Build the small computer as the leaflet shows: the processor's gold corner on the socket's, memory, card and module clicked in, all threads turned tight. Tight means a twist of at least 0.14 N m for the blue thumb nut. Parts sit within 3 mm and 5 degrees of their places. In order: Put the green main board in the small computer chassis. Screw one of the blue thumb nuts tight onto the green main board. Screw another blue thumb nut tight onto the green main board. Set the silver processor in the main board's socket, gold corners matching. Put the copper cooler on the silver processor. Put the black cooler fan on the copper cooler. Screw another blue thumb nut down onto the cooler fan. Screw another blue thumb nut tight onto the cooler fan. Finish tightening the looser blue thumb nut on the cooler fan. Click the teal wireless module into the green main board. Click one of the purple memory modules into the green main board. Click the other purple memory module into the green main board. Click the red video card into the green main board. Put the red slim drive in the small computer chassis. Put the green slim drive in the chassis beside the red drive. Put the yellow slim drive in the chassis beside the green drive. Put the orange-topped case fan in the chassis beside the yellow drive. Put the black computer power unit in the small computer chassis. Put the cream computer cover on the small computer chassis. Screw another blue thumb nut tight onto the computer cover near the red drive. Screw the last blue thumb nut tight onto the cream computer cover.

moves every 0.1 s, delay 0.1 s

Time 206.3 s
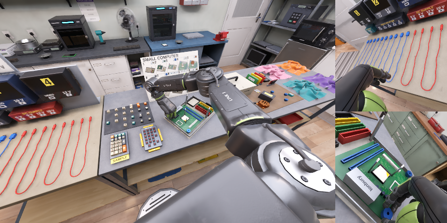C548 R503631359501600499572499431013t514529624i524557626m506557625r490540564l479539558e539557336 L356585244501600500589499455096t515512623i521394624m504394625r487393622l472396602e385578168 E472548

R501499499501546501500t503518495r500500497l501500497
R501499499500546501500i497490496r500500497l500500498
R501499500500546500500r500500497l500500498e526501499
R501499500500545500500
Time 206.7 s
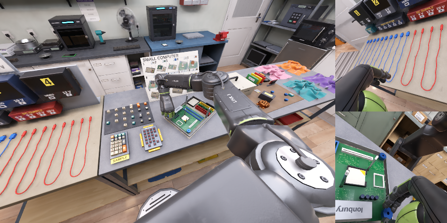C548 R502631359501600500510500400012t514529625i524556625m507557625r490540560l479539554e548559336 L356585243500600500589500455096t515512623i521394624m504394625r487393622l472396602e384578168 E472548

R501499500500546501500r500501497l500501498
R502499500500546501500
R502499500501545500500
R502499500501546500500t504518494r500501499l500501499
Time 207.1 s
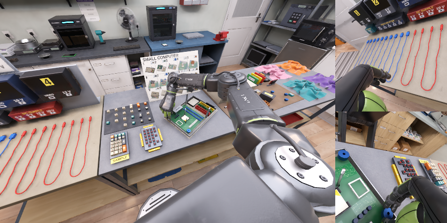C548 R502631359501600499443500418012t514529625i524557625m507557625r490541557l479540552e565558333 L356584243501600500589499455096t515512623i521394624m504394625r487393622l472396602e384578168 E472548

R502499501501545501500
R502499500500540501500e531490489
R502499500500533501500t504517495r499501499l500501499
R502499499501519501500
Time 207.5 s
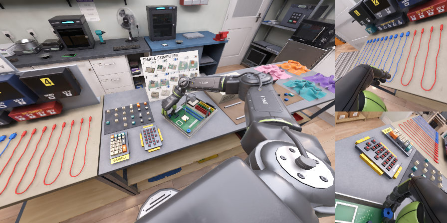C548 R501631359501600499405500468012t514530624i524557626m507557625r490542557l478541551e579554329 L356584244500600500589500455096t515512623i521394624m504394625r487393622l472396602e384578169 E472548

R502498499
hold
hold
Rt503513496i498492497m499493497r500501500
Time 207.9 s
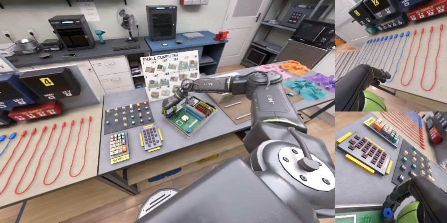C548 R502630359500600499402500479012t515530624i524557626m507557625r490542556l478542551e581554328 L356584244500600500589500455096t515512623i521394624m504394625r487393622l472396602e384578168 E472548

R502499499500496499500t501504499i499497499m500498499
R502499499500486499500t500499500i500501500m500501500r500499500
R502499498501475500500t500497500i500503500m500503500r500499500
R502500498501464500500t500495500i500504500m500504500
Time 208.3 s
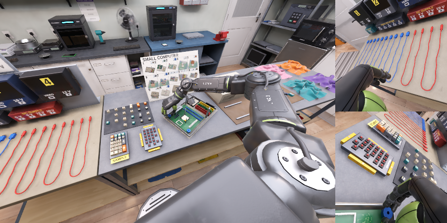C548 R502630359501600499406500465015t515529624i524559626m507559626r490542556l478542551e577555330 L356584244500600500589500455096t515512623i521394624m504394625r487393622l472396602e384578169 E472548

R502500498500457500500t500493500i500510499m500510499r500499504l500498504
R501499498500454499500t500498500i500510499m500510499l500499503
R501499498500453499500t500501500i499509499m500506500r500499507l501498506
R501499499500454500500i499502500m500501500l501500503
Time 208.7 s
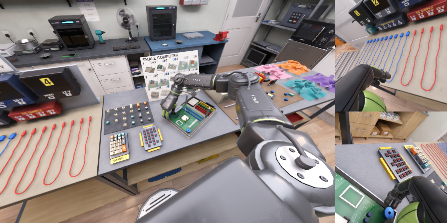C548 R502630359501600500447500415030t515524624i524569625m507569625r490541560l478541554e560558335 L356584244500600500589500455096t515512623i521394624m504394625r487393622l472396602e384578169 E472548

R501499499500453500500i500498500m500498500r500500504l500500503
R501499500501453499500r500500502l500500502
R502499500501453499500r500500502
R502499500501453499500
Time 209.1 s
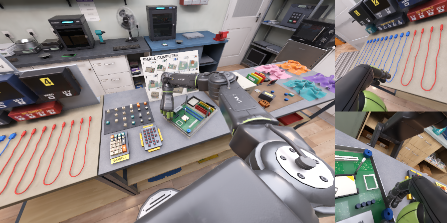C548 R502630359500600500515500401028t515525624i524569625m507568625r490540565l478540558e544558336 L356584243500600500589500455096t515512623i521394624m504394625r487393622l472396602e384578169 E472548

R502499500501453499500r500500501l501500501e478491500
R501499500501454500500
R501499500500455500500l500499501
R502499500500459500500l500499501
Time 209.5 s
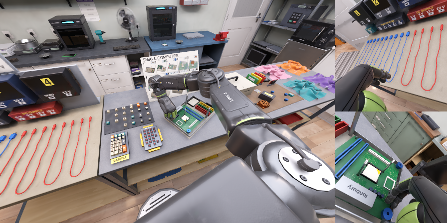C548 R503631359500600500576500435028t515525624i524569625m507568625r490540566l479540559e539555336 L356585243500600500589500455096t515512623i521394624m504394625r487393622l472396602e385578169 E472548

R502499500500467500500
R502499500500482500500
R501499500500494500500
hold
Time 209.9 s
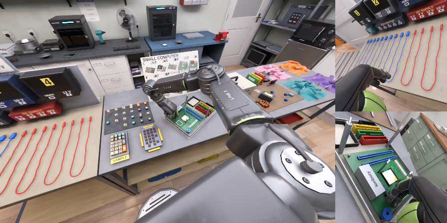C548 R503631359500600499595500470028t515525624i524569625m507568625r490540566l479539560e539553337 L356585244500600500589500455096t515512623i521394624m504394625r487393622l472396602e384578169 E472548

hold
Rt500505500i500497500m500496500
R501500499501501500500
R501500499501502500500t500505500i500497500m500496500
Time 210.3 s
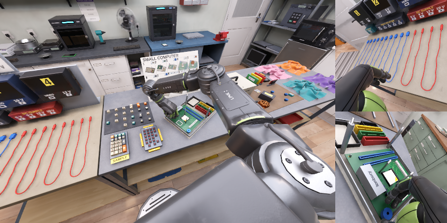C548 R503631359500600500595500469023t515528625i524566625m507565625r490540566l479539560e539553336 L356585244500600500589500455096t515512623i521394624m504394625r487393622l472396602e384578169 E472548

Rt500499500i500497501m500496501
R502499499500501500500i500497501m500496501
R502499499500502500500i500495500m500495500
Ri500493500m500494500
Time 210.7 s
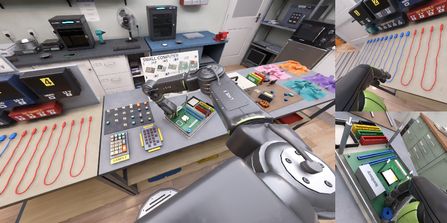C548 R503631359500600500594500467019t515527625i524562626m507560626r490540566l479539560e539553336 L356585244500600500589500455096t515512623i521394624m504394625r487393622l472396602e384578169 E472548

R501499500500503500500i500494500m500494500
R500499499500512500500i500494500m500494500
R500500499500524500500t500504499i499498499m499497498
R500500500500535501500t501511498i498496498m499496497r500500499l500500499
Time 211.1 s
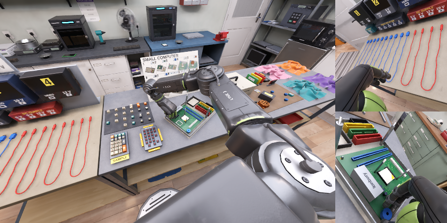C548 R503631359501600500586499449015t515526625i524557626m507556627r490540566l479539560e538555336 L356585244500600500589500455096t515512623i521394624m504394625r487393622l472396602e384578169 E472548

R500499500500542501500t502517496i498493497m499493496r500500497l501500497
R500499499500545500500t502517496i498491497m500492496
R501499499500545500500t502517495i498490497m499491496r500500497l501501497
R501499499500545501500t502514496i498491497m499492496r500500497l501501497e521502500
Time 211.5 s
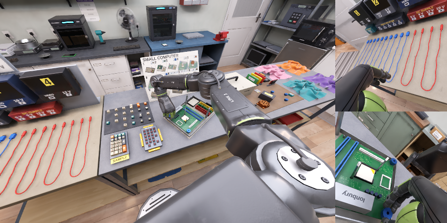C548 R502631358501600500536499407013t514529624i524558626m506556626r490540563l479539557e542559336 L356585243500600500589500455096t515512623i521394624m504394625r487393622l472396602e384578168 E472548

R501499500500546501500t502512496i499492497m499493496
R501499500500546500500t502514496r500500497l500500498
R501499500500546500500t502513496m500494497l500500498
R501499500501546501500t503515496m500493497r500501497l500500498
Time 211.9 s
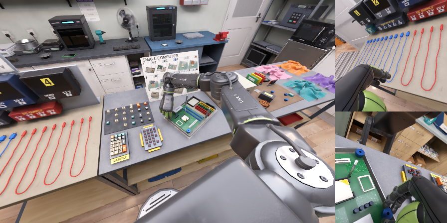C548 R502631359501600499466500406013t514529624i525557625m506556625r490540559l479540554e556559335 L356585243501600500589500455096t515512623i521394624m504394625r487393622l472396602e384578168 E472548

R501499500501545501500t503516496i498492497m500492497l500501498
R502499500500545501500t503517495i497491497m500491496r500501498
R502499500500545500500r500501498
R502499500500540500500l500501499
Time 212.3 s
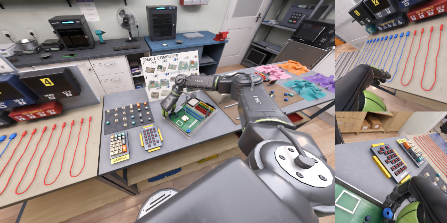C548 R501631359501600499414501449013t514529624i524558626m506556626r490541557l479541552e574557331 L356585243501600500589500455096t515512623i521394624m504394625r487393622l472396602e384578168 E472548

R502499499501532501500
R502499499501519501500i498490496r499502499e514493494
hold
hold
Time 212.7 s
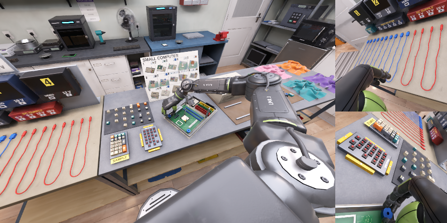C548 R501631359500600499402500479013t514529624i524558626m507556626r490543556l478542551e581555328 L356585244500600500589500455096t515512623i521394624m504394625r487393622l472396602e384578169 E472548

Rt503512497i499492498m499493497
R502499499500496499500t501504499i500497499m500498499
R502499498500486499500t500499500i500501500m500501500r500499500
R502499498501475500500t500497500i499503500m500503500
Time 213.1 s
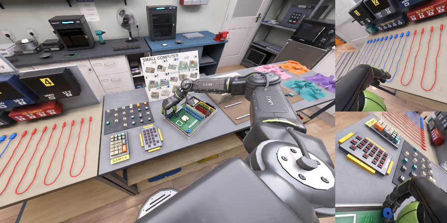C548 R502631359501600499405500470015t514529624i524559626m506558626r490543556l478542551e579556329 L356585244500600500589500455096t515512623i521394624m504394625r487393622l472396602e384578169 E472548

R502500498501465500500t500495500i500505500m500505500
R501500498500457499500t500493500i500510499m500511499r500500503l500498504
R501499498500453499500t500498500i500510499m500511499r500499504l500499503
R501499499500453500500t501501500i499507499m500506499r500498507l501498506
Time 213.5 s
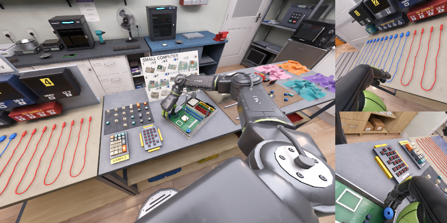C548 R502631359501600500439500420030t514523624i524568625m506568625r490542558l478540554e565559334 L356585244500600500589500455096t515512623i521394624m504394625r487393622l472396602e384578168 E472548

R501500499500453500500t501503500i499500500m500501500l501499504
R501500499500454499500i500498500m500498500r500499505l500500503
R501499499501453499500r500500502l500500502
R502499499501453499500r500500502
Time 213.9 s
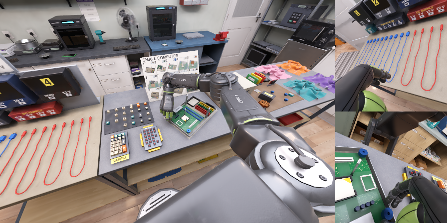C548 R502631358500600500506500400028t515525624i524569625m506568625r490540565l478539558e548560336 L356585243500600500589500455096t515512623i521394624m504394625r487393622l472396602e384578168 E472548

R502498500500454499500i500499500e472492500
R502499500500454499500r500500501l501500501
R501499500501453500500
R502499500501454500500
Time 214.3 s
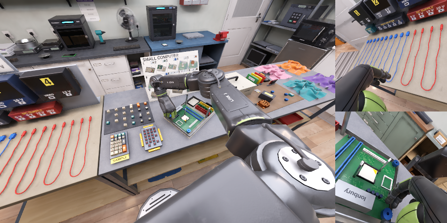C548 R503631359500600500570500429027t515525624i524568625m506568625r490540566l479539559e539556336 L356584243501600500589499455096t515512623i521394624m504394625r487393622l472396602e384578169 E472548

R502499500500460500500
R501499500500468500500
R501499500500481500500
hold
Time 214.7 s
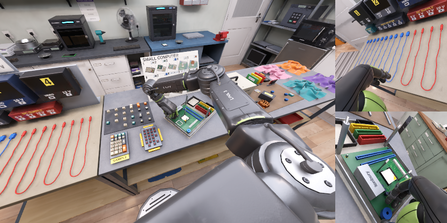C548 R503630359500600500595500470027t515526624i524568625m506568625r490540566l479539559e539553337 L356584244500600500589500455096t515512623i521394624m504394625r487393622l472396602e384578169 E472548

hold
Rt500504500i500496500m500495500
R502500500500501500500
R502499500500502500500t500504500i500496500m500495500
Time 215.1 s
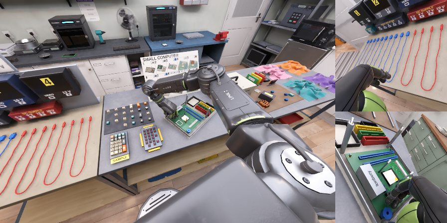C548 R503631359500600500595500470022t515528624i524565625m506564625r490540566l479539559e539553336 L356584244500600500589500455096t515512623i521394624m504394625r487393622l472396602e384578169 E472548

Rt500499500i500496500m500495500
R501499499500501500500t500499500i500496500m500495500
R501500499500502500500i500496500m500495500
Ri500496500m500495500
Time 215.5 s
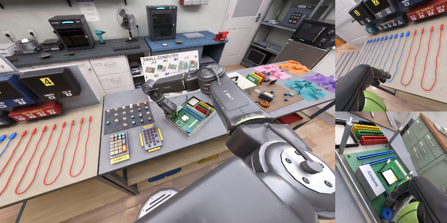C548 R503631359500600499594499467018t515527625i524560625m506559625r490540566l479539559e539553336 L356584244500600500589500455096t515512623i521394624m504394625r487393622l472396602e384578169 E472548

R501499500500503500500i500496500m500495500
R501499499500513500500t500504499i500499499m500499499
R501499499501524500500t501511498i499497499m500497498r500500498l500500499
R500499500501534500500t502517495i499495497m500494496r500500497l500500497
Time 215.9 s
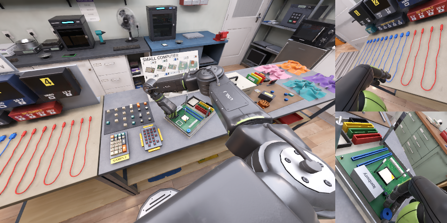C548 R503631359501600500586499449015t514528624i524559625m506557625r490540566l479539559e538555336 L356584244501600500589500455096t515512623i521394624m504394625r487393622l472396602e384578169 E472548

R501499500500542501500t503518495i499493497m499492496
R502499499500545501500i498491497m499491496r500500497l501500497
R502499499500546500500r500500497
R502499499500546500500l501501498e520503500
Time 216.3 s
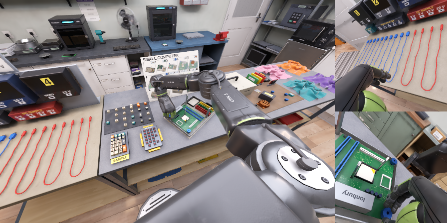C548 R502631358501600500536500407012t514529624i523558625m506556625r490540562l479539555e542558336 L356584243500600500589500455096t515512623i521394624m504394625r487393622l472396602e384578168 E472548

R502499500500546501500r500500497l500500498
R502499500500546501500
R502499500500547500500t504517495r500501497l500500498
R502499500500547500500
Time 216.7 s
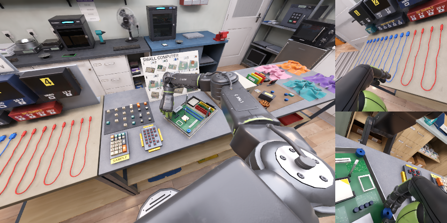C548 R502631359501600500467500406012t513529624i523558625m506556625r490540559l479540553e556559335 L356584243501600500589500455096t515512623i521394624m504394625r487393622l472396602e384578168 E472548

R502499500501546501500
R502499500501545501500i499492497r500501499l500501499
R502499500500545501500e540491487
R503499499500541501500
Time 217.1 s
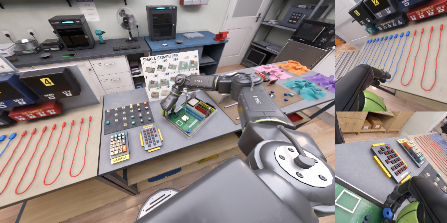C548 R501631359501600499414501449012t514530624i523558625m506556625r490541557l478541552e574557331 L356584243500600500589500455096t515512623i521394624m504394625r487393622l472396602e384578169 E472548

R503499499500533500500r500501499l500501499
R502499499500519500500
hold
R502499498501501501500
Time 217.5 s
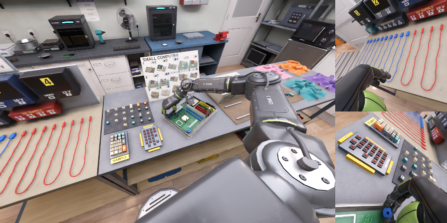C548 R501631359501600499402501478012t513530624i523558625m506557625r490542556l478542551e580555328 L356584244500600500589500455096t515512623i521394624m504394625r487393622l472396602e384578169 E472548

hold
hold
R502499498500499499500t504512497i499494498m500493497r499501500
R502499498500495499500t501504499i500498499m500498499r500501500
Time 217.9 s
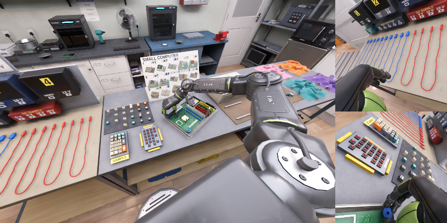C548 R501630359501600499402500478013t513530624i523558625m506557625r490542556l478542551e581555328 L356584244500600500589500455096t515512623i521394624m504394625r487393622l472396602e384578168 E472548

R502499498500481500500t500499500i500501500m500501500r500499500
R502499498500465500500t500497500i500503500m500503500r500499500
R502499498500455500500t500495500i500504500m500505500
R502500498500455500500t501494500i500507500m500511499r500499504l500499504
